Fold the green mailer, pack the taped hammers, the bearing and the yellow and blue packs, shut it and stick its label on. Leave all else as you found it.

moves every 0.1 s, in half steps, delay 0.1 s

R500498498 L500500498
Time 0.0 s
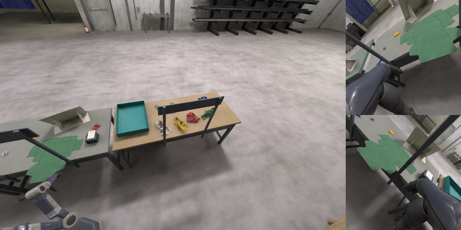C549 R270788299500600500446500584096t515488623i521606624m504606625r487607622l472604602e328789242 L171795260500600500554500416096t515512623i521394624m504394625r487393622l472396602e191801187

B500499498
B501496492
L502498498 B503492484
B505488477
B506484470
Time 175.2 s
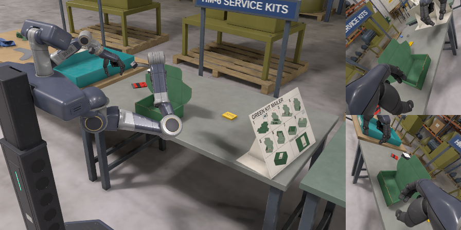C529 R480671617500600509498491600025t515527624i524566625m506567625r490541566l478539560e498678535 L423672666509600502402509481052t515486624i524420626m506420625r490460566l479461560e326664664

R498460499e499460502 L499460497e502462501
R499458497e499458502 L499458497e502460501
R499456497e499458502 L498458499e502460501
R499458497e499458502 L498458499e502460501
R499464497e498464499 L499464497e500462500
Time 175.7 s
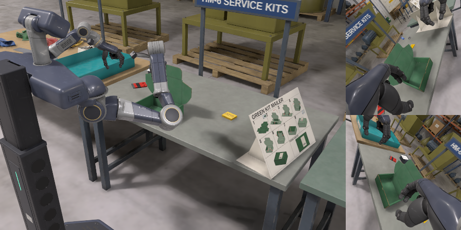C529 R480660617500600509498491600025t515527624i524566625m506567625r490541566l478539560e498667534 L423660666509600502402509481052t515486624i524420626m506420625r490460566l479461560e326653664

R499474497e499472497 L499474497e498470499
R498484499e498482499 L499484497e500484500
hold
L498498499
hold
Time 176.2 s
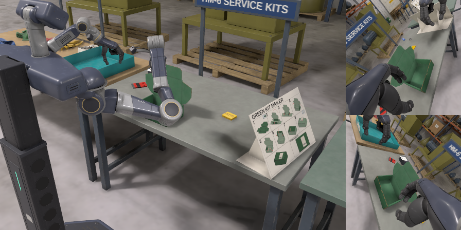C529 R480655618500600509498491600025t515527624i524566625m506567625r490541566l478539560e498660534 L423656666509600502402509481052t515486624i524420626m506420625r490460566l479461560e326646663

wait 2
Lt500502500i499498500m500502500
Lt500508501i498491501m499515493
L499498497t500517501i495482500m499529477
Lt500521499i494481499m500531459
Lt500517498i494485497m500520460
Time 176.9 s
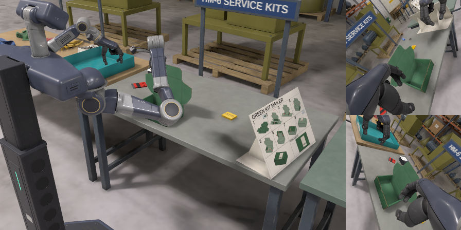C529 R480655618500600509498491600025t515527624i524566625m506567625r490541566l478539560e498661534 L423656667509600502402509481057t515495625i521409627m506437616r490460566l479461560e326646663

Lm500507479
Lm501502493
Lm501500496
Ri500501500
Rt500498501i499504502m500498499
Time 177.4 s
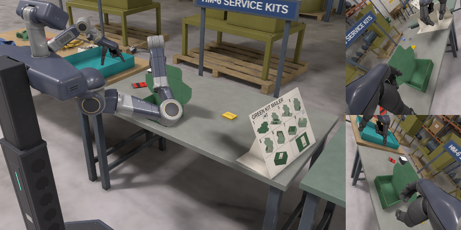C529 R480655618500600509498491600025t515527624i524566625m506567625r490541566l478539560e498661534 L423656666509600502402509481070t515512623i516398625m506457577r490460566l479461560e326646663

Rt500489502i498515503m499488491
Rt500475502i495527502m499481475
Rt500467499i494531498m500480458
Rt500473496i494523495m501490463
Ri496511496m501499480
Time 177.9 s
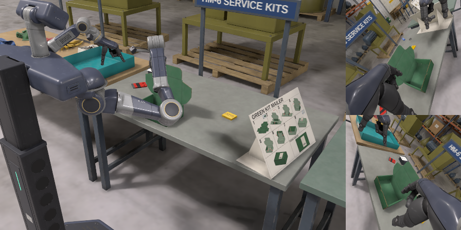C529 R480655618500600509498491600046t515509627i521589628m505550606r490541566l478539560e498661534 L423656666509600502402509481070t515512623i516398625m506457575r490460566l479461560e326646663

Rm500500492
Rt500498500m500499496
hold
Rm500500499
hold
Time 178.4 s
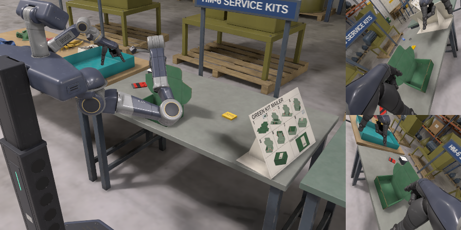C529 R480655618500600509498491600070t515488623i515601625m506544574r490541566l478539560e498661534 L423656666509600502402509481070t515512623i516398625m506457575r490460566l479461560e326646663

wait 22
R528526474500520500500t500509501i499497500 L499532519499482502500t500498501i499498500
R557552450500538500500t500517501i499489500 L499564540499462502500
R569560441500544500500t500515501i500491500 L498576547499456502500i500499500
R569558441500544500500t500506500i500494499 L498576547501456503500e497518497
R566560443498544499500t500507500 L498576549501456503500
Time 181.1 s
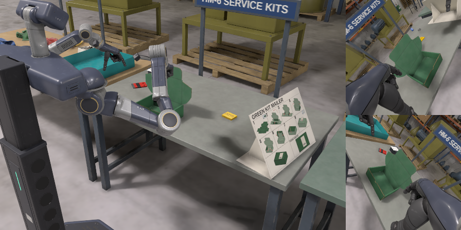C529 R488663611501600509517491598053t515500624i515592627m506544574r490541566l478539560e495669524 L423665673507600502407507463069t515511624i515397624m506457575r490460566l479461560e324651663

R565560444498544499500t501517500i501487501m500500497r500500498l501500498e472542446 L497574551499456502500
R565560444498544499500t500504500i500498500m500499500r500499500l501500500e468540446 L500576549499456502500
R562556447499540497500t500495500i500502499m500500501r500500501e468538457 L500576549499456502500
R539536466501526498500l500500501 L498576549499456502500
R514512486500510500500 L498576549499456502500
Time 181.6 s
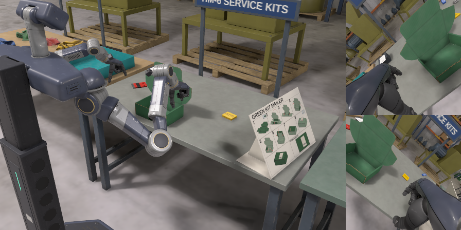C529 R509681594505600507558491581039t515510624i515586626m506543574r490540566l479539559e487681508 L423688688503600503433504426069t515510624i515396624m506457575r490460566l479461560e327657662

R501500496i500501500 L500576549499456502500
L498570547500460500500e535524499
L498542527500474500500
L497512507
hold
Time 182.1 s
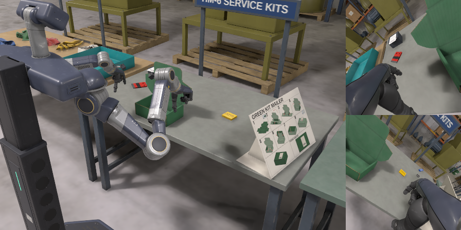C529 R511683592505600507562491578047t515505624i515589625m506544575r490540566l479539560e486683507 L423707700501600502464502407069t515510624i515396624m506457575r490460566l479461560e334664662

hold
hold
hold
B502499501
B506498503
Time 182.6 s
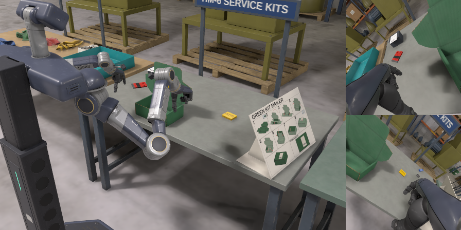C529 R511683592505600507562491578047t515505624i515589625m506544575r490540566l479539560e486683507 L422707700501600502464502407069t515510624i515396624m506457575r490460566l479461560e334664662

B513495507
B521492510
B528490514
B534488517
B540486520
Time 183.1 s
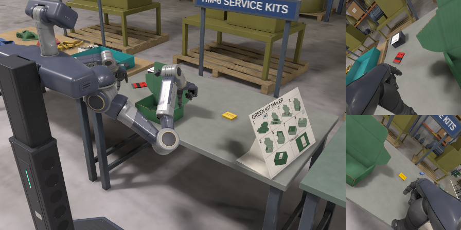C529 R519683604505600507559491580047t515505624i515589625m506544575r490540566l479539560e495683516 L426707708500600502468502405069t515510624i515396624m506457575r490460566l479461560e339664665

B544484522
B548483524
R499500497500502500500 B552482526
B554481527
B556481527
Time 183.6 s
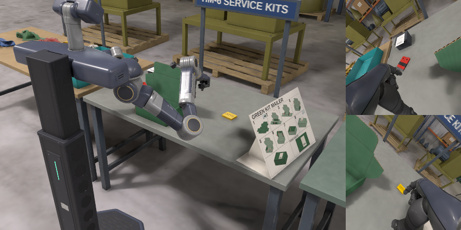C529 R536683632504600507552491585047t515505624i515589625m506544575r490540566l479539560e519683542 L434707727500600502477502403069t515510624i515396624m506457575r490460566l479461560e350664677

R498498499 B557481528
B556480528
B554481527
B552482526
B549483525
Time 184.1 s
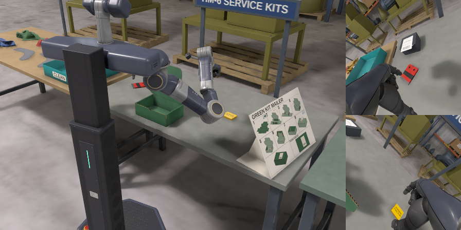C529 R552683667503600508543492590047t515505624i515589625m506544575r490540566l479539560e545683575 L441707751500600502487502401069t515510624i515396624m506457575r490460566l479461560e363664692

B545484523
B541485520
B536487518
B529490515
B522492511
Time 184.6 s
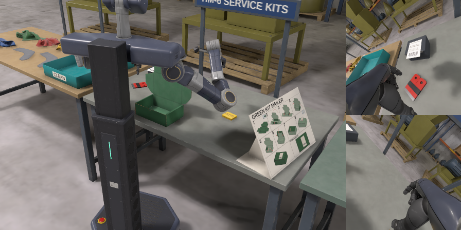C529 R562683695503600508535492593047t515505624i515589625m506544575r490540566l479539560e563683604 L445707770500600502495502400069t515510624i515396624m506457575r490460566l479461560e372664705

B516494507
B509497504
hold
hold
hold
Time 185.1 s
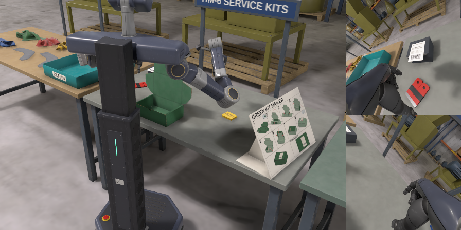C529 R564683701503600508534492594047t515505624i515589625m506544575r490540566l479539560e568683613 L445707774500600502497502400069t515510624i515396624m506457575r490460566l479461560e374664709

hold
hold
hold
hold
hold
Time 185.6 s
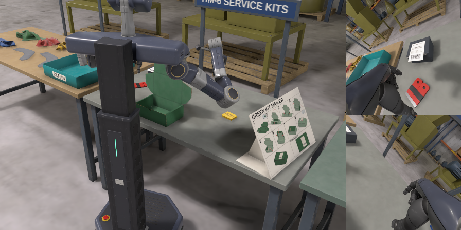C529 R564683702503600508533492594047t515505624i515589625m506544575r490540566l479539560e568683613 L445707774500600502497502400069t515510624i515396624m506457575r490460566l479461560e374664709

L484528519498480499500
L473562541498462499500
L475580542498456499500
L479576530498458499500e544524509
L486546514500474500500
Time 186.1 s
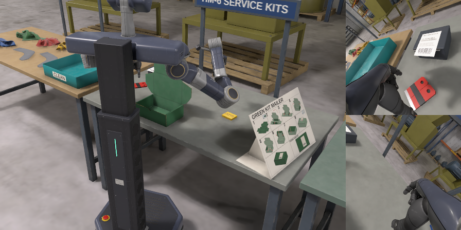C529 R564683702503600508534492594047t515505624i515589625m506544575r490540566l479539560e568683613 L441720782500600500523500403069t515510624i515396624m506457575r490460566l479461560e380669710

L495514502500490500500
hold
hold
L504528501t500494501i500507501
L509558506t500493501i500508501
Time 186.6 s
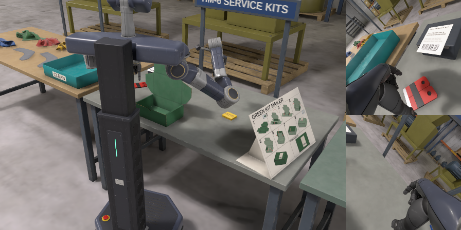C529 R564683701503600508534491594047t515505624i515589625m506544575r490540566l479539560e568683613 L440725783500600500531500405068t515510624i515397624m506457575r490460566l479461560e384670710

L507564505t500494500i500507500
L502550501t500496500e515516495
L499538497t500496501i500505501m500500499e510508497
L499528497t500499500i499500500
L499524497i500499500
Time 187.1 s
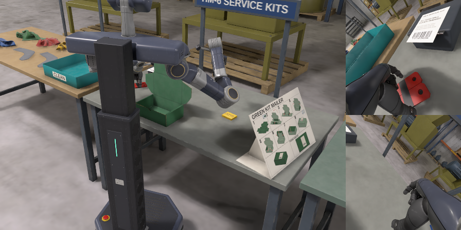C529 R564683701503600508534492594047t515505624i515589625m506544575r490540566l479539560e568683613 L441739784500600500531500405055t515501625i515406625m506456575r490460566l479461560e388675709

L499522497
L497522497t500497500i500503500
Lt500492501i500508501m500500498r500500497l500500498
Lm500500497
Lt501494501i501506501m500500497r500500497l501500497
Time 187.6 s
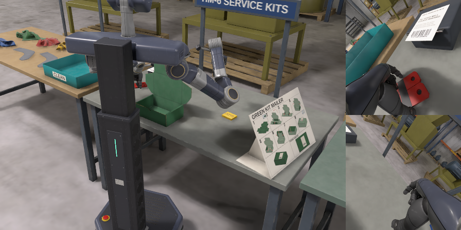C529 R564683701503600508534491594047t515505624i515589625m506544575r490540566l479539560e568683613 L441740784500600501531500405055t514502624i514406625m506456573r490460565l479461558e389676709

Lt501493501i501508501m500500497r500500497
Lt501486501i501515501m500500497l500500498
L498524495t501477501i502523500m500500497r500500497l500500498
Lt501475500i502525499m500500497r500500497l500499498
Lt502476500m500500497l501499498
Lt502476499i502520498m500500497r500499498l500499498
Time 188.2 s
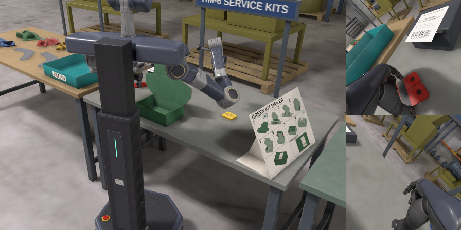C529 R564683701503600508533491594047t515505624i515589625m506544575r490540566l479539560e568683613 L441740784500600501531501405048t514498625i514414626m506456567r490460560l479460554e389676709

Lm500500497r500499498l500499498
hold
Lt503475498i503521498m500499498r499499498l500499498
hold
hold
Lt502474499i502522498r500498499
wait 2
L496522494
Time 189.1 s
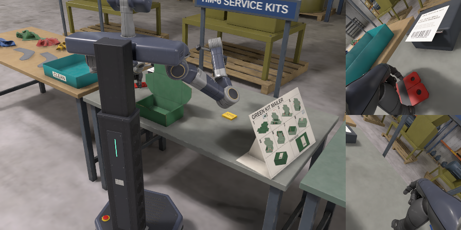C529 R564683701503600508533491594047t515505624i515589625m506544575r490540566l479539560e568683613 L441740785500600501531501405048t513497624i514415625m506455562r490457556l478458551e389676709

L496510494
L496494494
L496482494
L495470496
L497458497
L500460496
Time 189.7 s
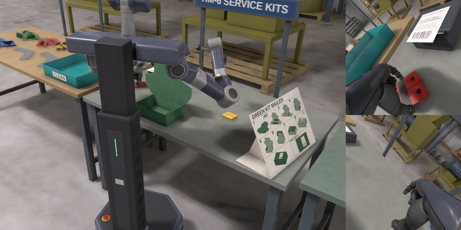C529 R564683702503600508533492594047t515505624i515589625m506544575r490540566l479539560e568683613 L441738784500600500531500405046t514496625i515414626m506455562r490457556l478458551e387676709

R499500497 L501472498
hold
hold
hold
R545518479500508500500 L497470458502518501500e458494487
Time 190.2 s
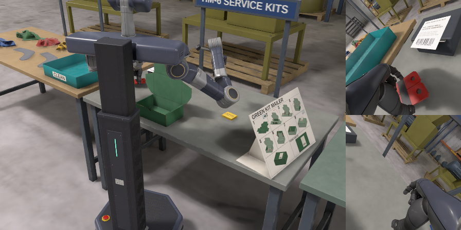C529 R564683702503600508534492594047t515505624i515589625m506544575r490540566l479539560e568683613 L441733784500600500531500405046t514496625i515414626m506455562r490457556l478458551e387674709

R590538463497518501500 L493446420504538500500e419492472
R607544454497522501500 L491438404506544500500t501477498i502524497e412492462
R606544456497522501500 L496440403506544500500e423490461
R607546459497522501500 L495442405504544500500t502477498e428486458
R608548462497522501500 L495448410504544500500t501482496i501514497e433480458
